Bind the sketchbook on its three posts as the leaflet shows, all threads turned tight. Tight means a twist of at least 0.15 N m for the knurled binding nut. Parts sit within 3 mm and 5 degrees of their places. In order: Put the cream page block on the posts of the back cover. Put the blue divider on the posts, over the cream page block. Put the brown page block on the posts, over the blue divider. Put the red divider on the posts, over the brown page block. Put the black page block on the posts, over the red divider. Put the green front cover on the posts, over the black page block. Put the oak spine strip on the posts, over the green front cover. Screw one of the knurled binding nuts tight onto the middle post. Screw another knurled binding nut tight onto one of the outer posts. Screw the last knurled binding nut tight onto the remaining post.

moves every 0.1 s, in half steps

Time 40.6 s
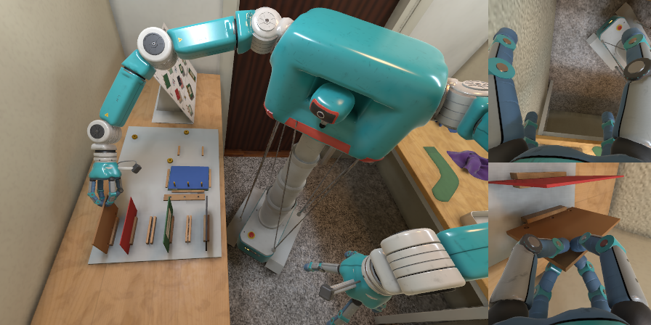C552 R417668328508564423434445448006t500491620i510500620m500510620r491500620e448590415 L565622270499600500412500548126t500573623i573500623m500427623r427500623e635553288

R501452509489502498500
R499458513482504495500
R499472520477510491500
R499482524473516489500
R500488529473520489500
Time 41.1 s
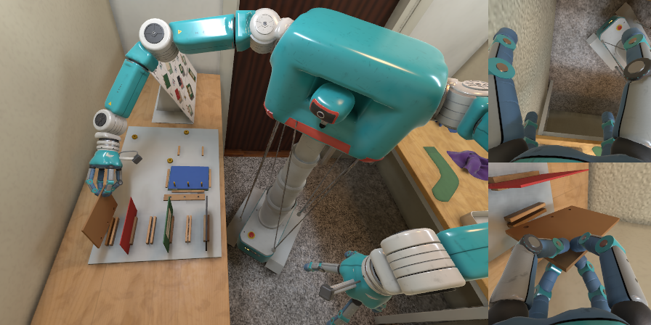C552 R417659332504547412426442465006t500491620i510500620m500510620r491500620e446590427 L565622270499600500412500548126t500573623i573500623m500427623r427500623e635553288

R498490533475524488500
R498492537476526485500
R498494540477526484500
R499494542477526484500
R502494542477526484500
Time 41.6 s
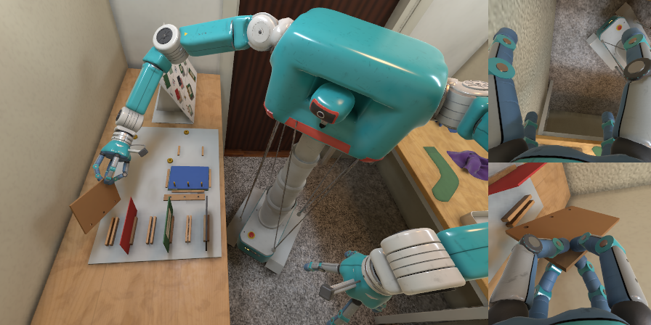C552 R416657342487529405414449496006t500491620i510500620m500510620r491500620e450601445 L565622270499600500412500548126t500573623i573500623m500427623r427500623e635553288

R505496544478524481500
R513498544480524480500
R524500547480524480500
R536502551478524478500
R550504553478524478500
